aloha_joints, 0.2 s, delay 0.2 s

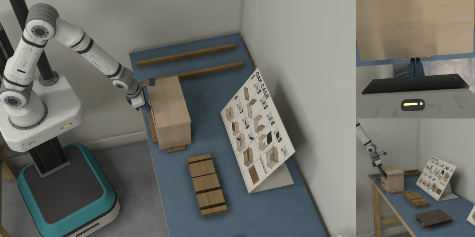R joints -58 25 123 19 13 -30, 314 439 155, 11 32 -94, 94 -33 0, 2. Torso joints 561. Base. Camera 1408 -20 1680, -52 28 -81, 53 85 -4
[-1.014, 0.435, 2.146, 0.333, 0.229, -0.530, 0.02, 0.561, 0.000, 0.000, 0.000]

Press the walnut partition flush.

[-0.986, 0.322, 2.280, 0.404, 0.212, -0.629, 0.50, 0.561, 0.000, 0.000, 0.000]
